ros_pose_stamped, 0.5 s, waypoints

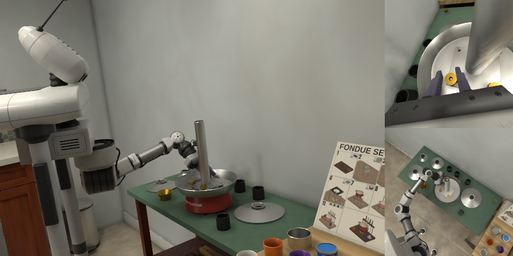R 683 373 121, 51 -51 -69, -71 -70 0, 31. Base. Camera 344 -1228 652, 17 97 -19, 97 -19 -11
pose: {position: {x: 0.6832, y: 0.3725, z: 0.1206}, orientation: {x: 0.847, y: -0.354, z: 0.366, w: 0.150}}
gripper: {position: 0.0311}
base: {forward: 0.0000, left: 0.0000, turn_left: 0.000}

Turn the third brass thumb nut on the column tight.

pose: {position: {x: 0.6793, y: 0.3672, z: 0.1205}, orientation: {x: 0.849, y: -0.351, z: 0.368, w: 0.144}}
gripper: {position: 0.0297}
base: {forward: -0.0001, left: -0.0002, turn_left: 0.000}
